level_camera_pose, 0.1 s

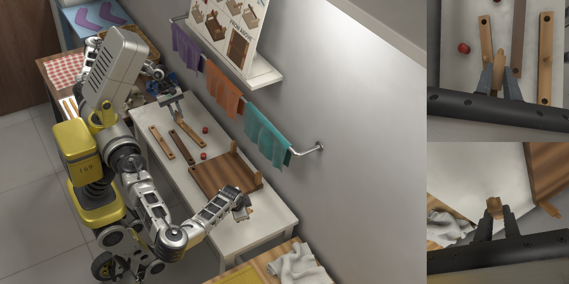R 128 1397 1063, 26 88 39, -26 -33 91, 19. L -133 1397 1571, 36 86 -37, -92 25 -31, 19. Base. Camera 1485, 1 70 71, 100 -1 0
R532849516526588539474467591019 L467849643536586463408525469019 B500500500

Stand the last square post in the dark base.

R531848516520590539485464592000 L467848638535589470407530480000
